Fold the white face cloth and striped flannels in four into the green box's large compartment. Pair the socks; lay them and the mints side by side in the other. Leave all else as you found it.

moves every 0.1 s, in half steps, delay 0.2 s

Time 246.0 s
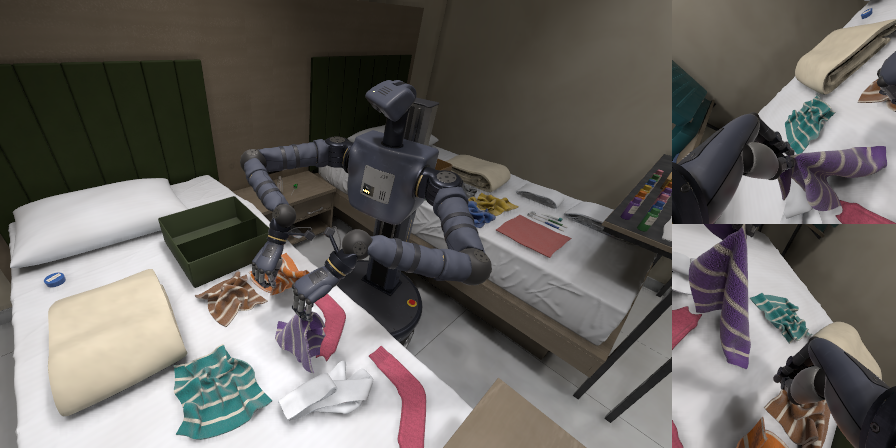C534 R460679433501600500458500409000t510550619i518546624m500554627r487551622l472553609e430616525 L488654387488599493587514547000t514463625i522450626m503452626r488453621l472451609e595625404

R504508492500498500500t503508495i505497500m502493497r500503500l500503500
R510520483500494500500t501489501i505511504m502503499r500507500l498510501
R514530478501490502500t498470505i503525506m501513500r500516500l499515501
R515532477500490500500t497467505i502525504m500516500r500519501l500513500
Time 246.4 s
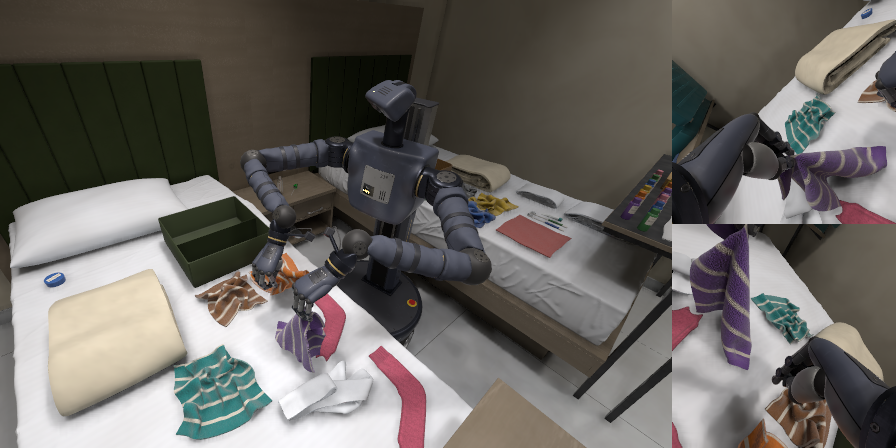C534 R461680431501600500460500409000t511555616i524543623m500555627r487552622l472555609e431617524 L488654388488599493587514547000t514463625i522450626m503452626r488453621l472451609e595625404

R515530477498490501500t500477503i499514500m500512500r500512500l501509499
R517528478498490501500t502491501i498508499m500506499r500505500l501506499
R514528478500490500500t503498501i497504499
R515528477500490500500t503500502
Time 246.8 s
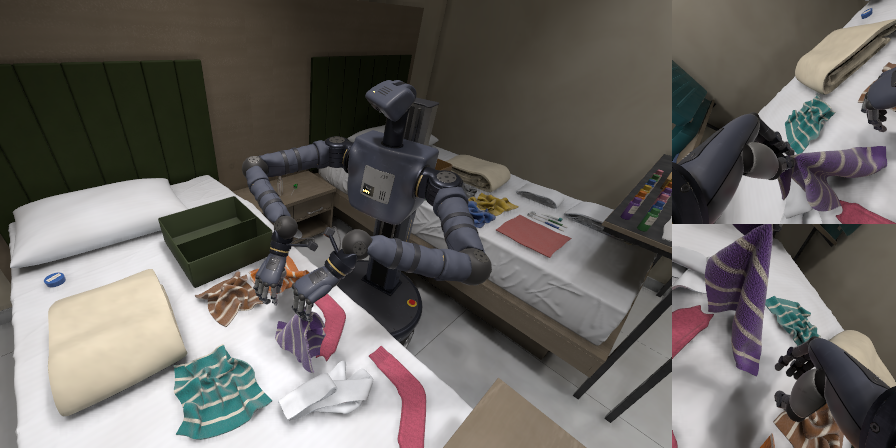C534 R464687426500600500467500406031t510523621i525568627m501570627r487570622l472570609e433621519 L488654387488599493587514547000t514463625i522450626m503452626r488453621l472451609e595625404

R515530477500490500500e514512475
R515530477499490498500t502501501i499500499e512508479
R512524479497492500500m501499500e512512482
R508520484m502499500
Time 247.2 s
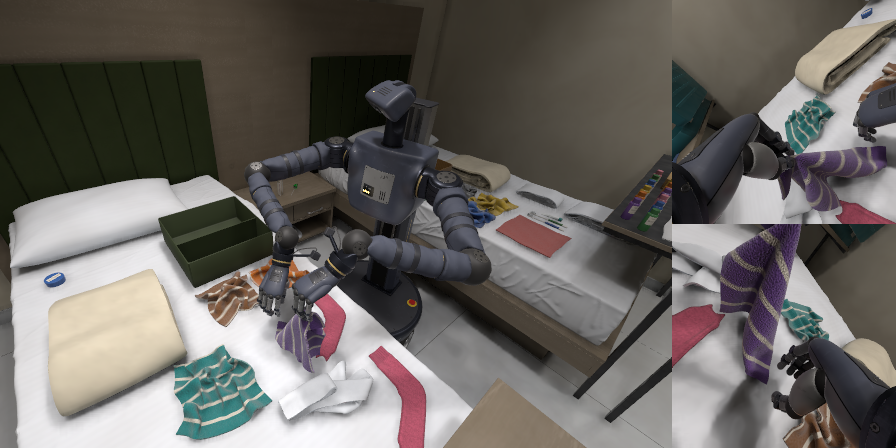C534 R467692422500600501473501404035t513522623i522571627m501571626r487570622l472573609e436624514 L488654387488599493587514547000t514463625i522450626m503452626r488453621l472451609e595625404

R506518488t501501501
R506518488500500500500
R505518487t501501501i499499500m501500499
R505518487500498500500
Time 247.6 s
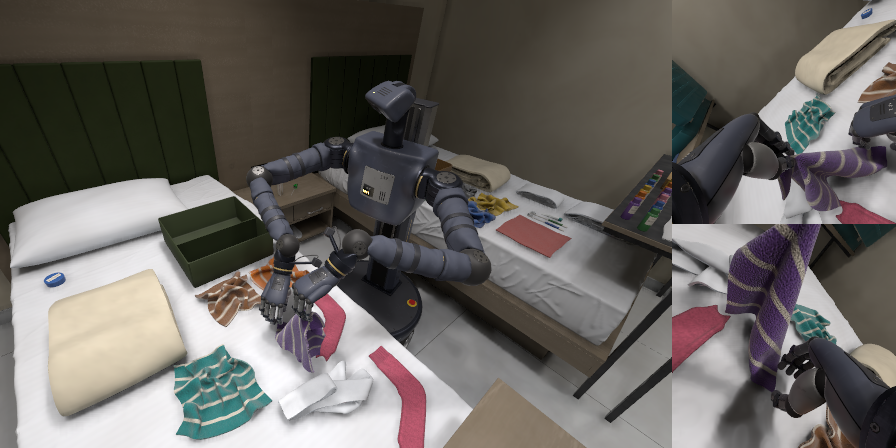C534 R469698418500600500477500403033t514523624i522571626m503571626r487570622l472573609e438627511 L488654387488599493587514547000t514463625i522450626m503452626r488453621l472451609e595626404

R505518487
R506518488
R506516491
R502510496
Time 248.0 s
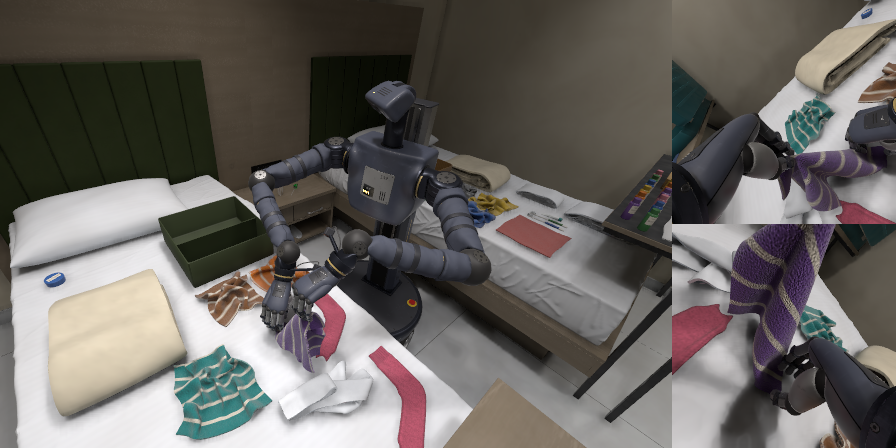C534 R470701415500600500478500403032t515524624i521570626m504570625r487570622l472573609e440629508 L488654387488599493587514547000t514463625i522450626m503452626r488453621l472451609e595626404

R499506498
R500506500
R501508502
R501508502
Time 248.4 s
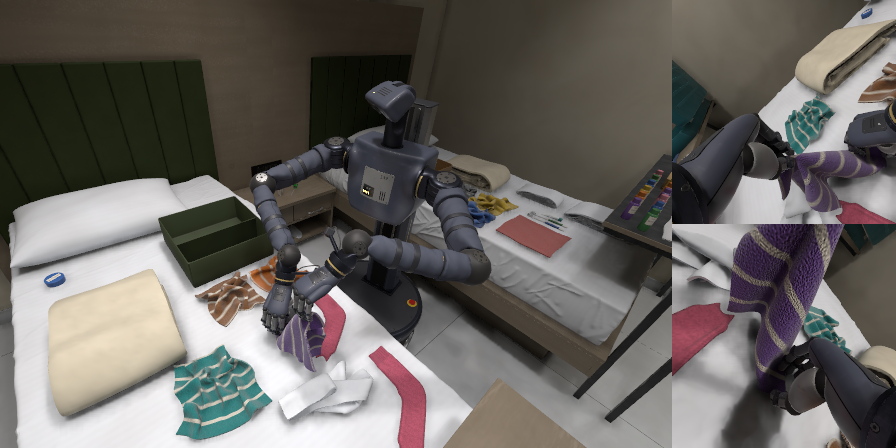C534 R471704414500600500478500403032t515524624i521570626m504571625r487570622l472573609e442631507 L488654387488599493587514547000t514463625i522450626m503452626r488453621l472451609e595626404

R500508500
R500506500
R500504500
hold
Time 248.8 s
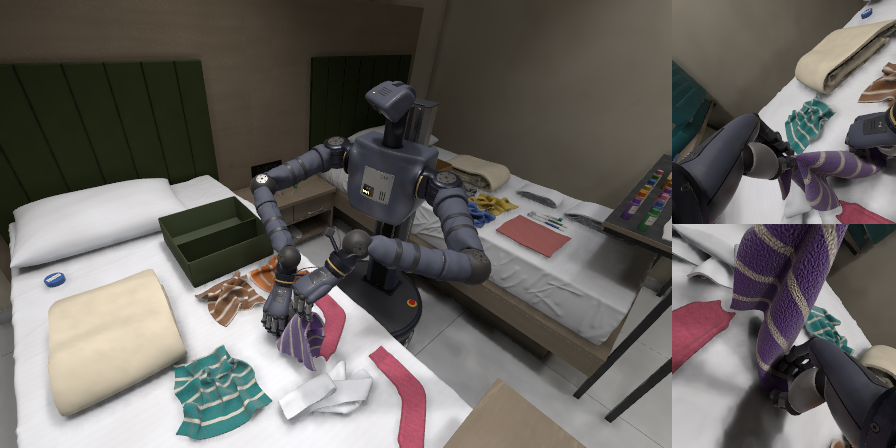C534 R471706414500600500478500403032t515524624i521570626m504570625r487570622l472573609e442632507 L488654387488599493587514547000t514463625i522450626m503452626r488453621l472451609e595626404

Ri500501500
hold
hold
hold
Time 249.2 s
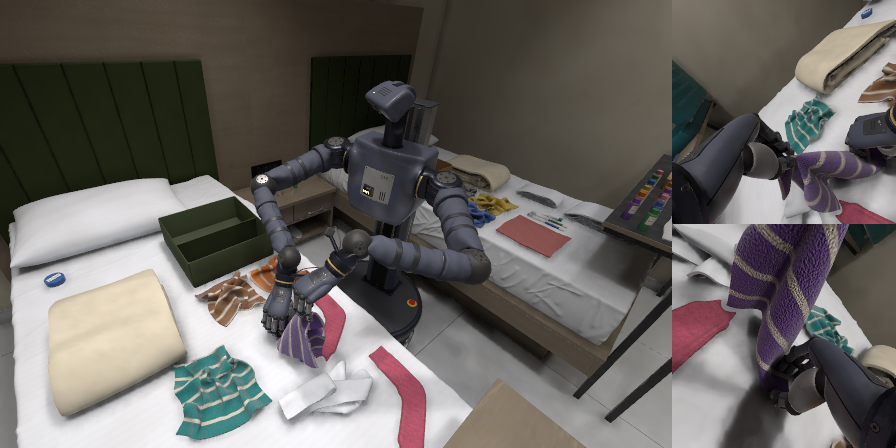C534 R471706414500600500478500403032t515524624i521570626m504570625r487570622l472573609e442632507 L488654388488599493587514547000t514463625i522450626m503452626r488453621l472451609e595626404

hold
hold
Ri501501500
Rm501500501
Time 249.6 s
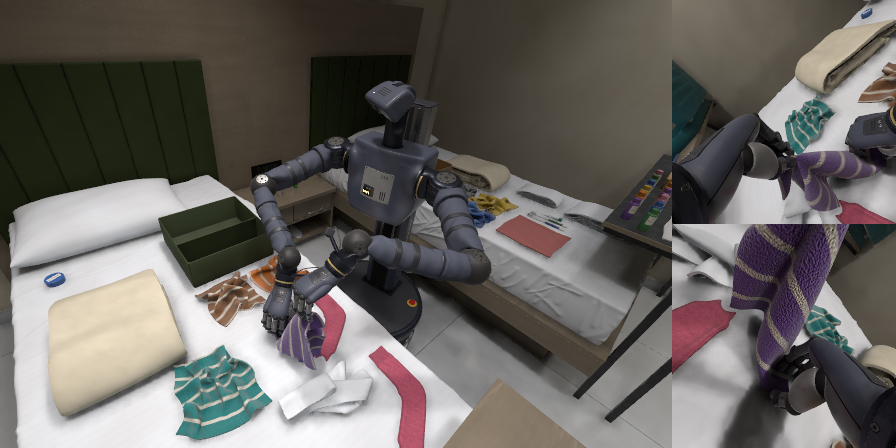C534 R471706414500600500478500403032t515524624i521570625m504570625r487570622l472573609e442632507 L488654387488599493587514547000t514463625i522450626m503452626r488453621l472451609e595626404

hold
hold
hold
hold
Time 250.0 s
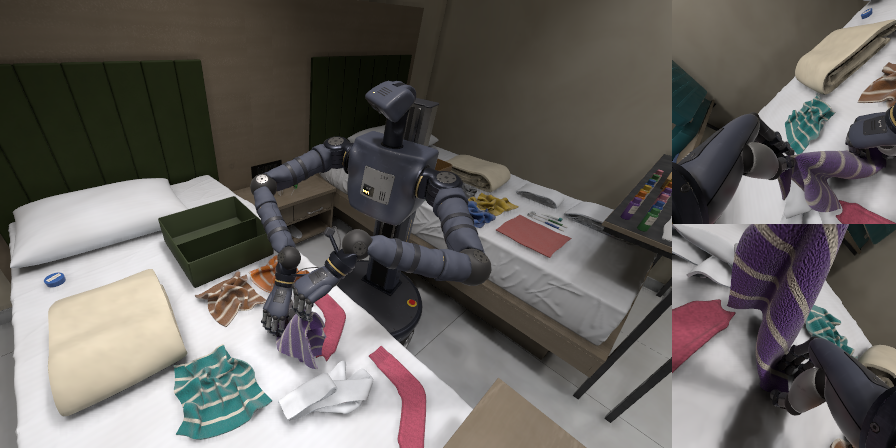C534 R471706414500600500478500403032t515524624i522570625m504570626r487570622l472573609e442632507 L488654387488599493587514547000t514463625i522450626m503452626r488453621l472451609e595626404

Ri499502500
Rm499500500
hold
Ri500501500
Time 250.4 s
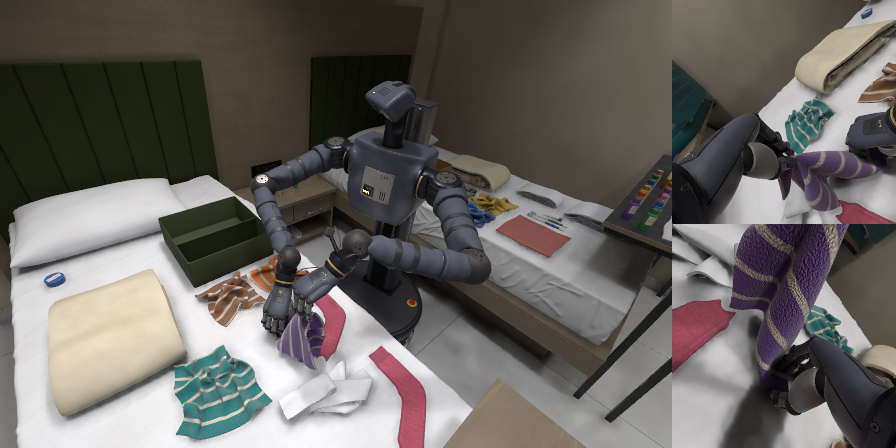C534 R471706414500600500478500403032t515524624i521570625m505570626r487570622l472573609e442632507 L488654388488599493587514547000t514463625i522450626m503452626r488453621l472451609e595626404

Rt500505500i500496500m500494500r500494500l500495500
hold
Rt500505500i500496500m500494499r500494500l500495500
Rt500505500i500496500m500494499r500494500l500495500
Rt500504500i500496500m500494500r500494500l500495500
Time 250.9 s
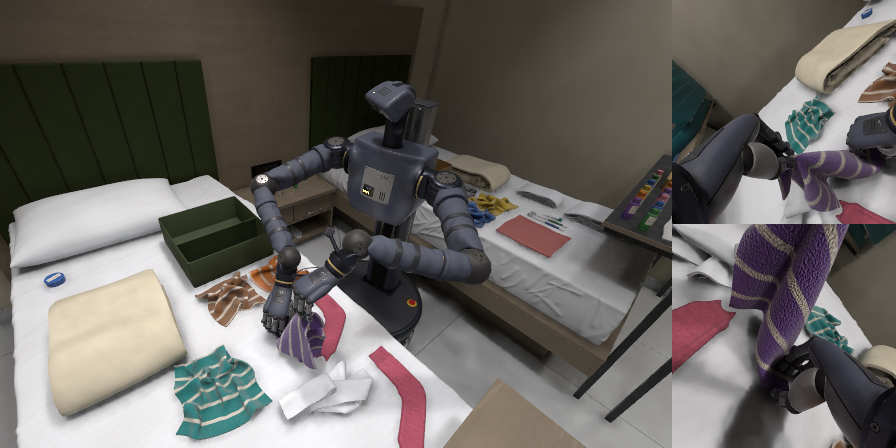C534 R471706414500600500478500403026t515527624i521569625m504566626r487566622l472569609e442632507 L488654387488599493587514547000t514463625i522450626m503452626r488453621l472451609e595626404

Rt500504500i500495500r500494500l500495500
Rt500505500i500495500m500495500r500494499l501495500
Rt500505500i500495500m500494500r500494499l501495500
Rt500505500i500494500m500494500r500494500l500495500
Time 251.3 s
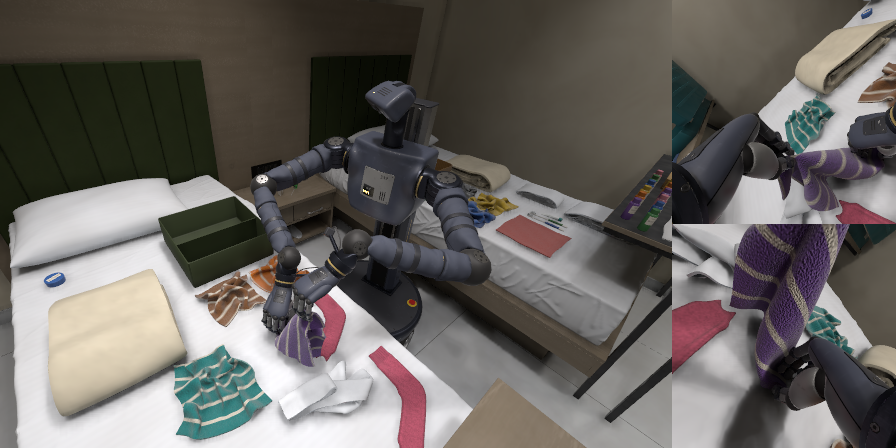C534 R471706414500600500478500403017t515531625i521565625m504561626r487560622l472564609e442632507 L488654387488599493587514547000t514463625i522450626m503452626r488453621l472451609e595626404

Rt500506500i500494500m500494500r500495500l500495500
Rt500506500i500494500m500493499r500495500l500495500
Rt500506500i500493500m500493499r501495500l500495500
Rt500508499i500493499m500492499l500495500
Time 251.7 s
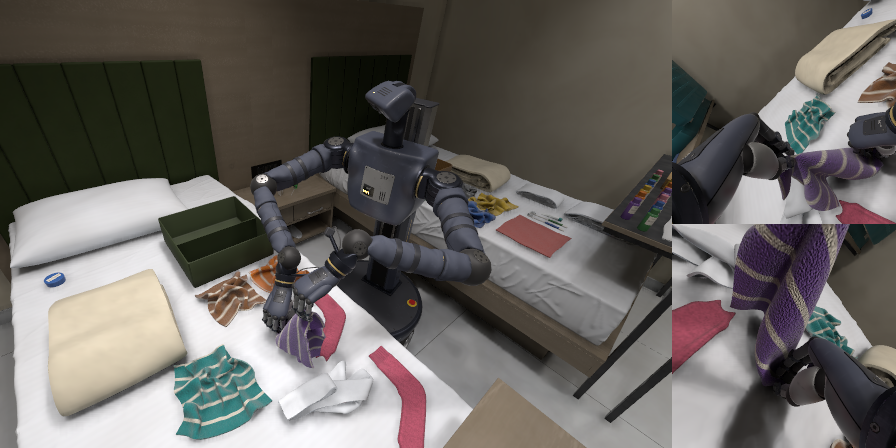C534 R471706414500600500478500403006t515536625i521559626m504555626r487552622l472557609e442632507 L488654387488599493587514547000t514463625i522450626m503452626r488453621l472451609e595626404

Rt501509499i500492499m501497499l500495500
Rt501510497m501495497
Rt503526489i499486494m501490494
Rt505540479i498478490m501486493
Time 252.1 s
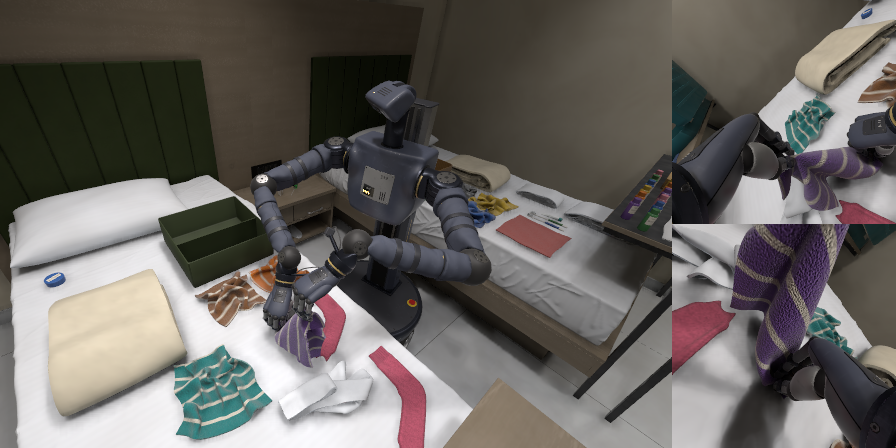C534 R471706414500600500478500403000t514538626i521554626m503552628r488547622l472551609e442632507 L488654388488599493587514547000t514463625i522450626m503452626r488453621l472451609e595626404

Rt506545474i497475488m502485492
Ri497475488
hold
Rm503487493
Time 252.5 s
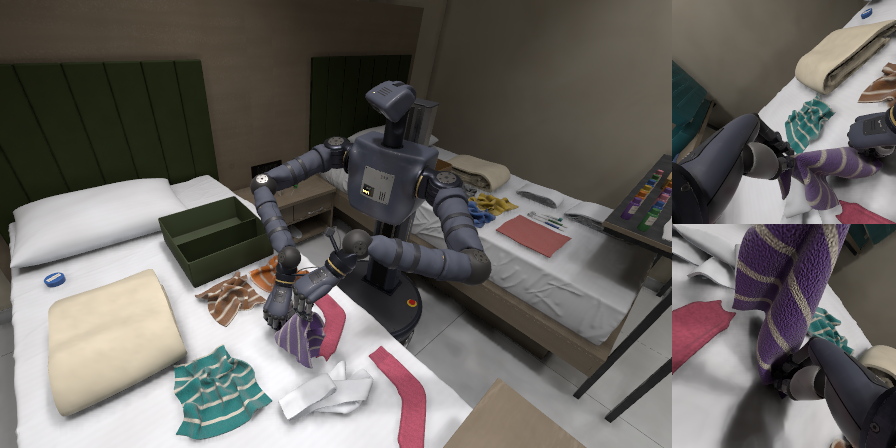C534 R471706414500600500478500403000t515540625i521552626m502549626r488547622l472549609e442632507 L488654388488599493587514547000t514463625i522450626m503452626r488453621l472451609e595626404

Rt506544475
hold
hold
hold
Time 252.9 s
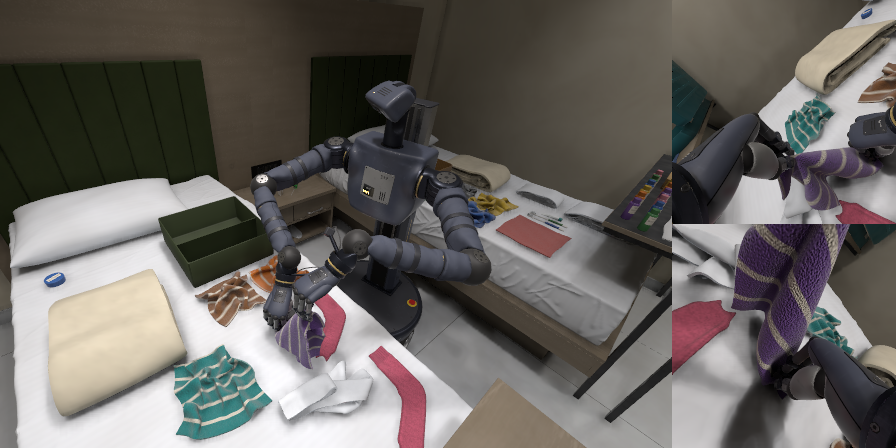C534 R471706414500600500478500403000t515541625i522551626m504549626r488547622l472549609e442632507 L488654388488599493587514547000t514463625i522450626m503452626r488453621l472451609e595626404

hold
hold
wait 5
R498498501
R498492504
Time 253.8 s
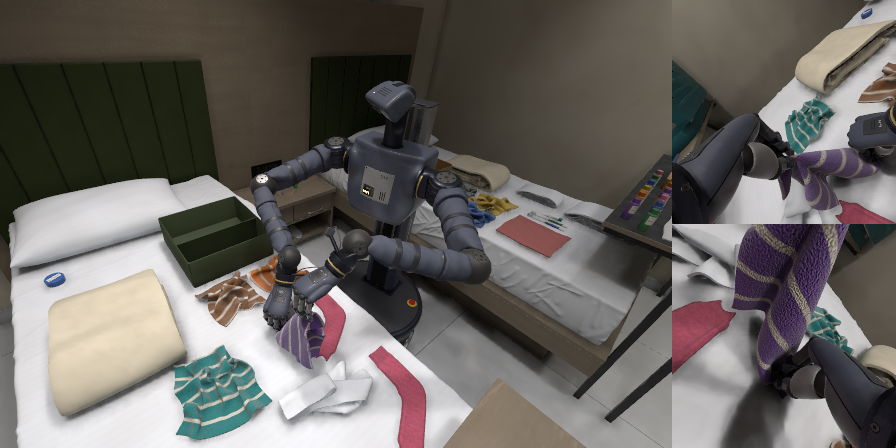C534 R471706414500600500478500403000t515542625i522552626m505549626r488547622l472549609e442632507 L488654388488599493587514547000t514463625i522450626m503452626r488453621l472451609e595626404

R498488504500502500500
R498486504
R498484504500502500500
R498484504
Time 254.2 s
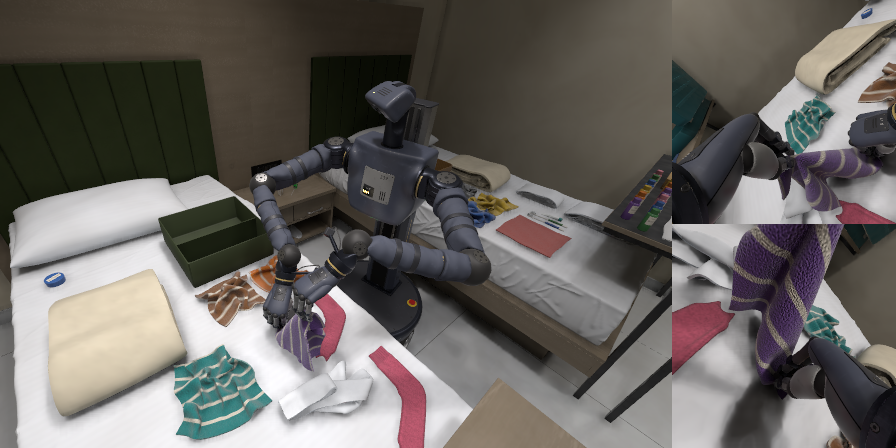C534 R471704415500600500477500403000t515542625i522552626m505549626r488547622l472549609e442631508 L488654387488599493587514547000t514463625i522450626m503452626r488453621l472451609e595626404

R498484504500502500500
R498486504e497488500
R498486504500502500500e496484501
R496484505500502500500
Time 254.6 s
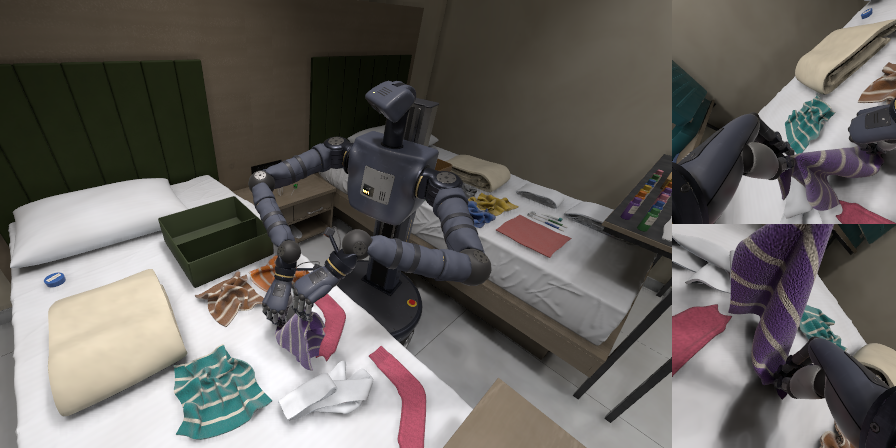C534 R470701416500600500475500403000t515542625i522552626m505549626r488547622l472549609e440630509 L488654387488599493587514547000t514463625i522450626m503452626r488453621l472451609e595626404

R492478513500504500500 L501498502502500499500
R488468521500504500500 L501494502
R486464525500504500500 L502494503
R486466525500506500500 L502496503
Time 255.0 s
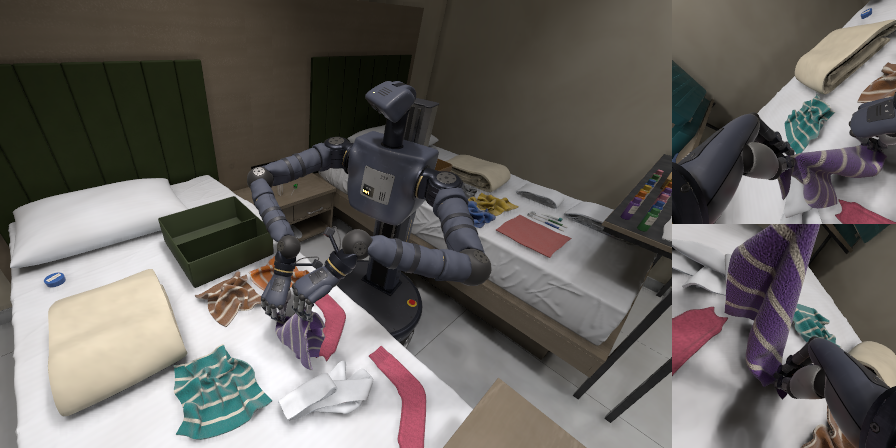C534 R469697417500600500474500404000t515542625i522552626m505549626r488547622l472549609e439627510 L488654387488599493587514547000t514463625i522450626m503452626r488453621l472451609e595625404

R486466525500506500500 L504496502500500497500
R486466525500506500500 L504496502
R484466526503506500500 L502494503502500499500
R486466525503506500500 L502494503502500499500
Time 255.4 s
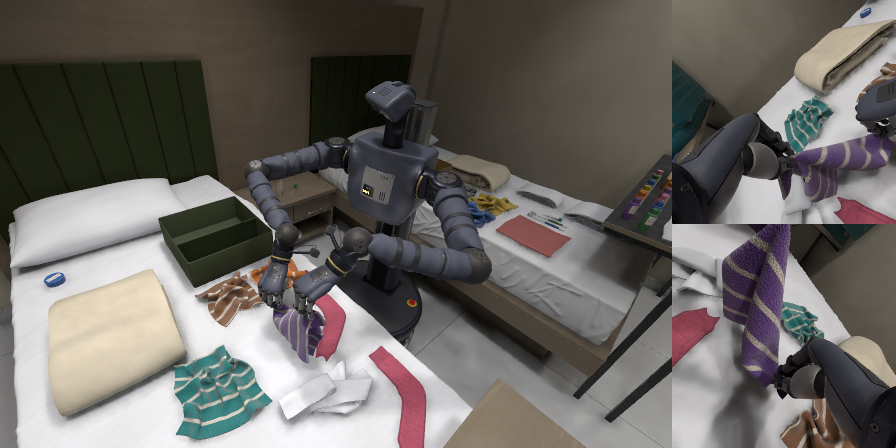C534 R466689423500600499470500405000t515542625i522552626m505549626r488547622l472549609e435623515 L489653388489599494588512547000t514463625i522450626m503452626r488453621l472451609e595625404

R486466525500504500500 L503496500
R486466525500504500500e487478526 L504496502
R484464526500506500500e488476525 L504496502500500497500
R486466525500506500500e488474525 L502496503
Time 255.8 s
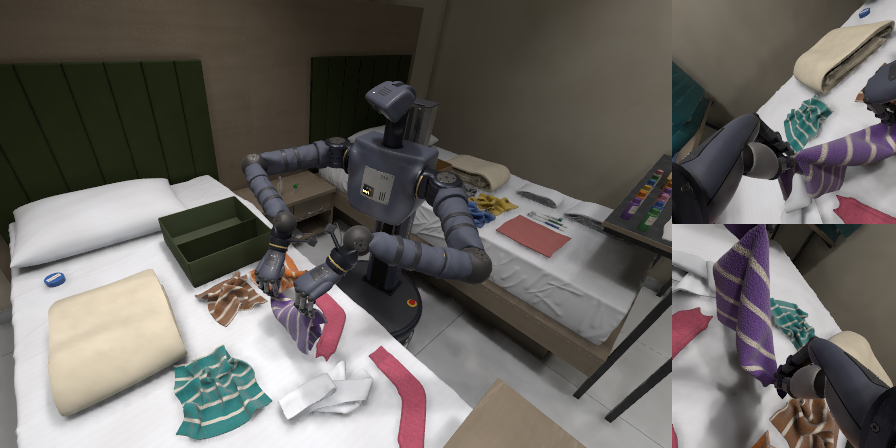C534 R463682428500600500466500406000t515542625i522552626m505549626r488547622l472549609e432619521 L490652389490599494588511547000t514463625i522450626m503452626r488453621l472451609e595624404

R487466524500506500500e490478524 L501498504
R487464524502506499500 L501498504
R486462522502506499500 L502498503
R486464522501504502500 L503500505502500499500
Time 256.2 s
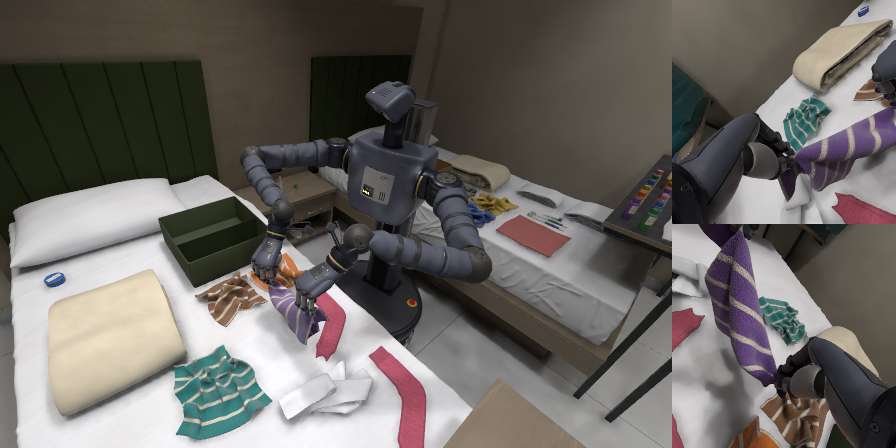C534 R460674434500600499462500408000t515542625i522552626m505549626r488547622l472549609e430614527 L490651389491599495588510547000t514463625i522450626m503452626r488453621l472451609e595624404

R488462521500504500500 L503500505
R489464522500506500500 L502500506
R487464524500506500500 L502500506
R487464524500506500500
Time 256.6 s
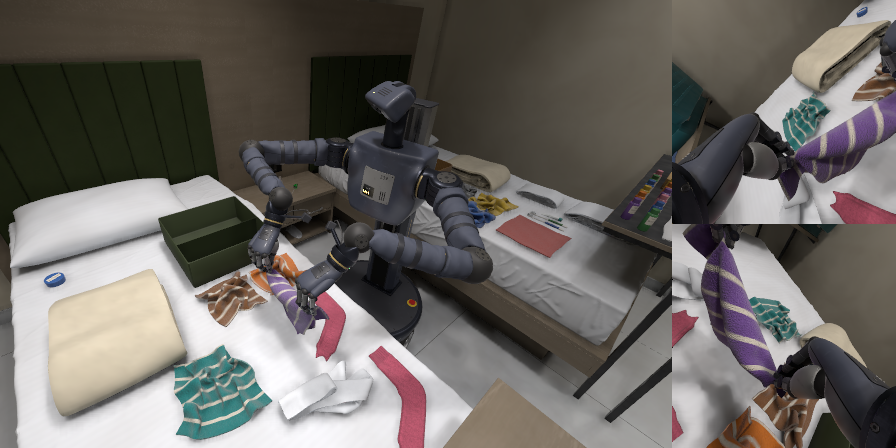C534 R457666439500600500458500409000t515542625i522552626m505549626r488547622l472549609e428610532 L491651390492600495588510547000t514463625i522450626m503452626r488453621l472451609e595624404

R486462522500506500500 L502500503500500497500
R489466520503504500500 L503500505
R494478512
R498492504500502500500
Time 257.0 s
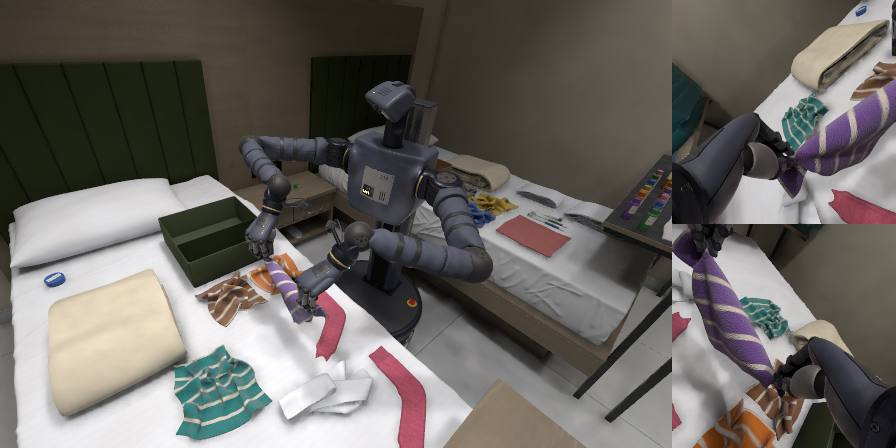C534 R454658444500600499454500411000t515542625i522552626m505549626r488547622l472549609e427607537 L491651391493600496588508547000t514463625i522450626m503452626r488453621l472451609e595624404

hold
hold
hold
hold
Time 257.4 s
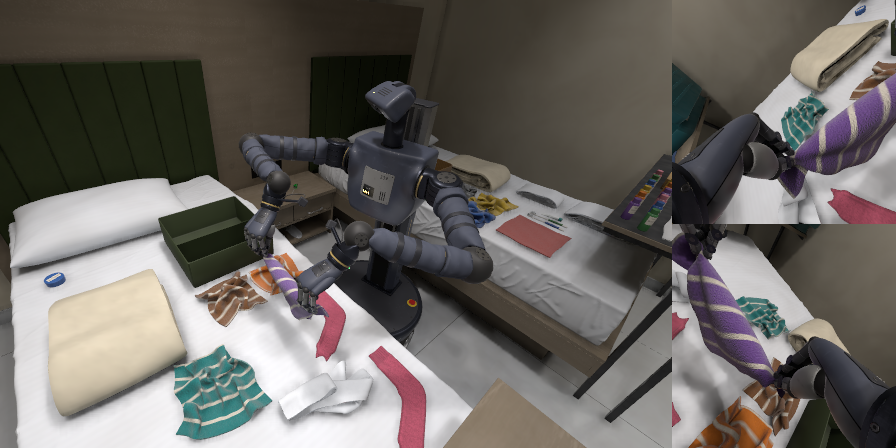C534 R453656445500600500453500412000t515542625i522552626m505549626r488547622l472549609e427606539 L491651391493600496588508547000t514463625i522450626m503452626r488453621l472451609e595624404

hold
hold
hold
hold
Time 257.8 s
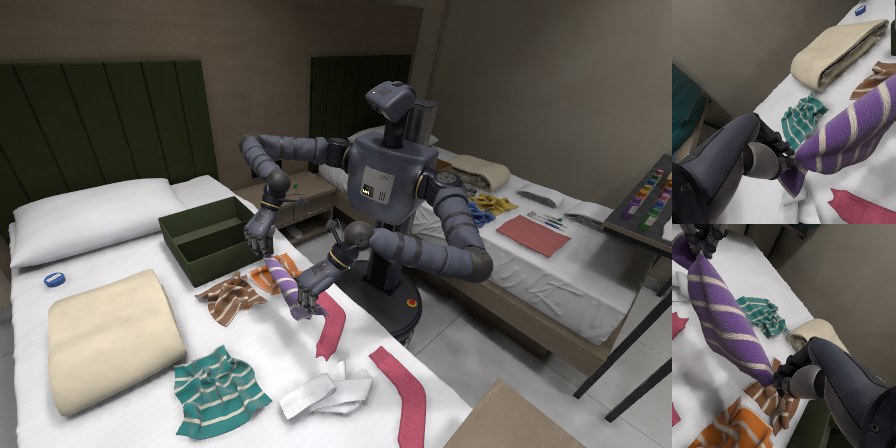C534 R453656445500600500453500412000t515542625i522552626m505549626r488547622l472549609e427606539 L491651391493600496588508547000t514463625i522450626m503452626r488453621l472451609e595624404

hold
hold
hold
hold
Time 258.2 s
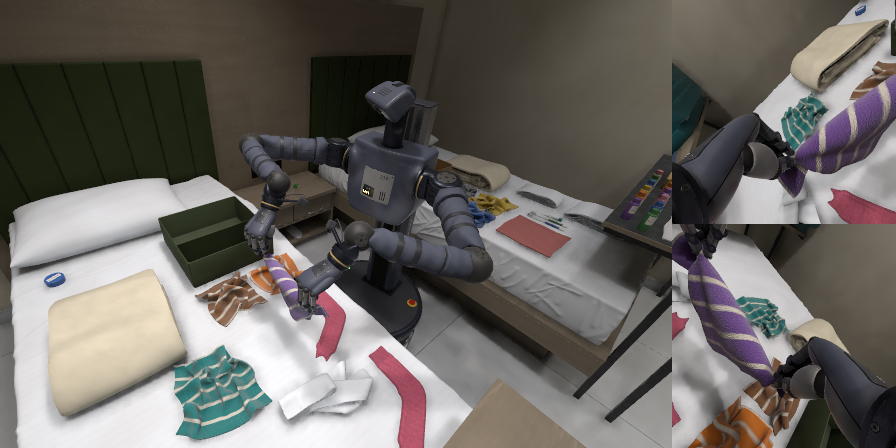C534 R453656445500600500453500412000t515542625i522552626m505549626r488547622l472549609e427606539 L491651391493600496588508547000t514463625i522450626m503452626r488453621l472451609e595624404

hold
hold
hold
hold
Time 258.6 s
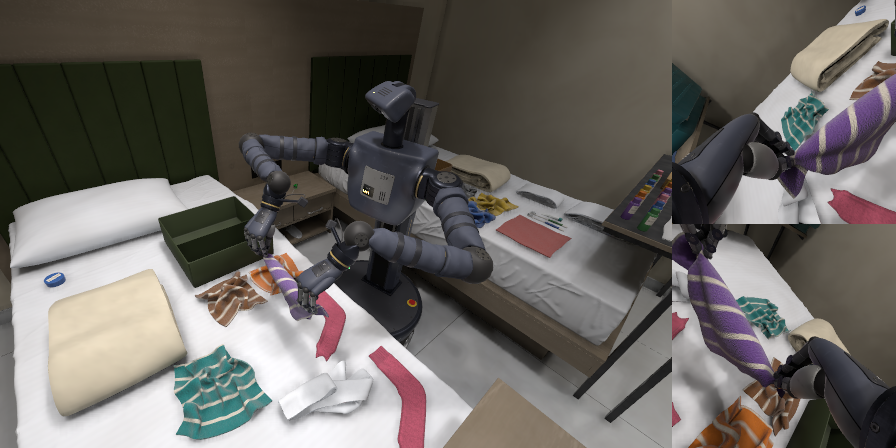C534 R453656445500600500453500412000t515542625i522552626m505549626r488547622l472549609e427606539 L491651391493600496588508547000t514463625i522450626m503452626r488453621l472451609e595624404

hold
hold
hold
hold
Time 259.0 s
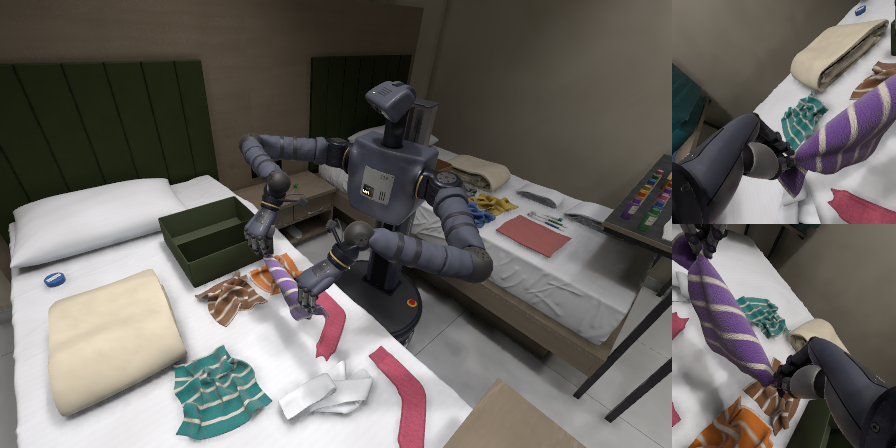C534 R453656445500600500453500412000t515542625i522552626m505549626r488547622l472549609e427606539 L491651391493600496588508547000t514463625i522450626m503452626r488453621l472451609e595624404

R522500499500508500500e505492482 L493502490500508503500
R542502497500518500500e507490465 L487504478500516503500
R551502496501520502500e510492456 L485506472500518503500
R549502497501520502500e516492450 L483508473500520503500
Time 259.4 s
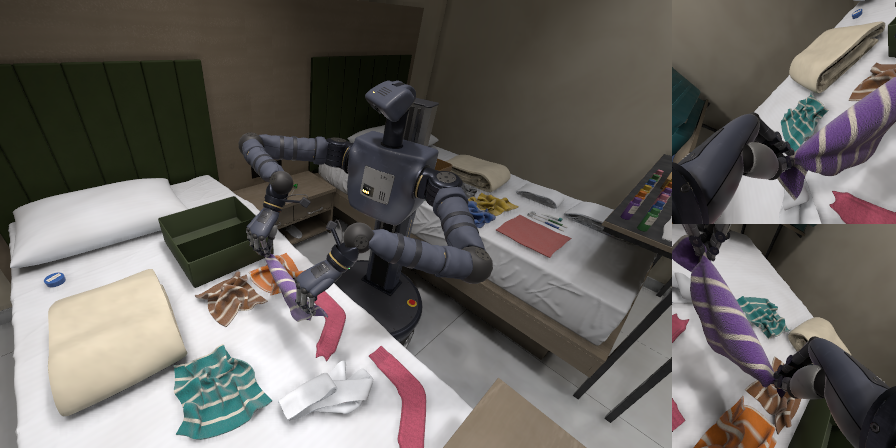C534 R456656445500600500450500413000t515542625i522552626m505549626r488547622l472549609e427605537 L490651390492600496590509543000t514463625i522450626m503452626r488453621l472451609e595624404

R550502499500520500500e515492452 L483506475500520503500
R550502499500520500500 L484504474498520504500
R552502497500520500500 L486506473498518504500
R551502496500522500500 L484508474500518503500
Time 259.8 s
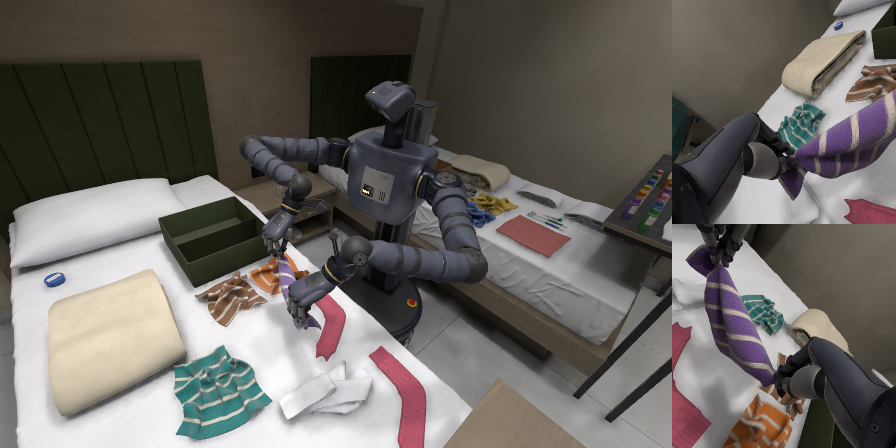C534 R466657444500600500439500421000t515542625i522552626m505550626r488547622l472549609e430604527 L487653385490599497594511531000t514463625i522449626m503452626r488453621l472451609e592625404

R549502497502522499500 L483508475500520503500
R546502499502518499500 L484508477500518503500
R524508500500510500500 L487514485498510501500
R503516500500504500500 L489518495
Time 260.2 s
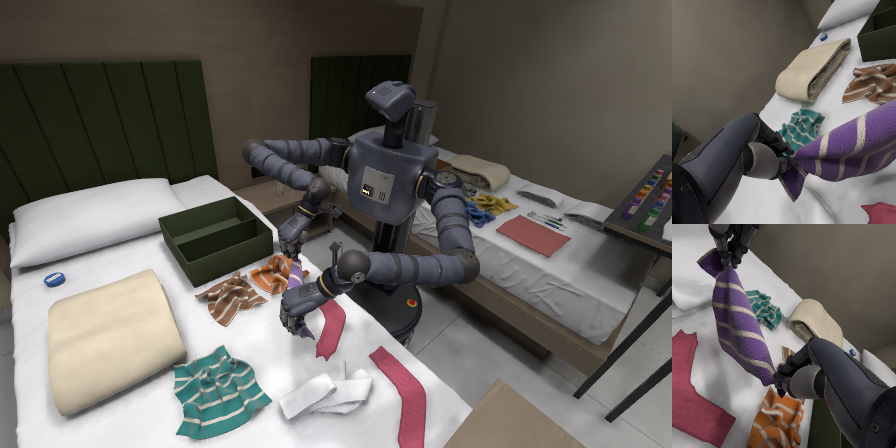C534 R477657443500600500427500432000t515542625i522551626m505550627r488547622l472549609e435603515 L483654379487599498598513517000t515463625i522449626m503452626r488453621l472451609e588626405

R491520501 L488522501
R490518500 L488522501
R490518500 L490522500
R488520501e498506504 L490522503
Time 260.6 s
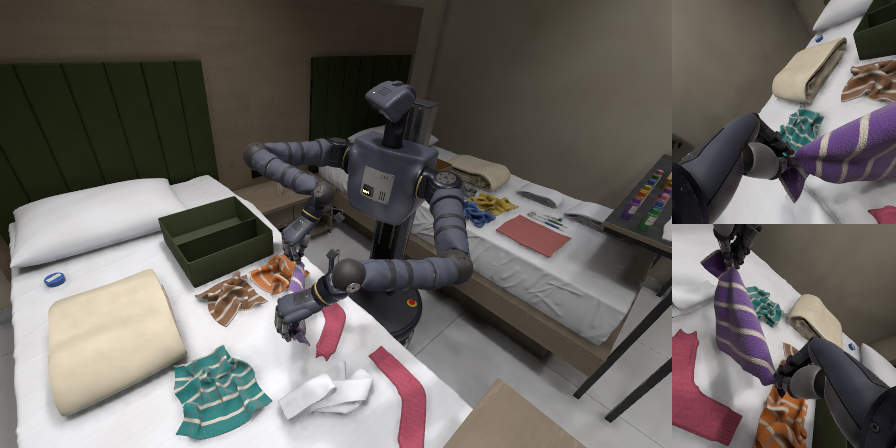C534 R479661443500600500424500435000t515542625i522551626m505550627r488547622l472549609e437605512 L480659377487599498598514513000t515463625i522449626m503452626r488453621l472451609e584628405

R481520501e492504513 L483526504
R476520500e492506516 L476528505500500503500e483510504
R474522501 L473532504
R474520501500498500500 L473528504498498504500
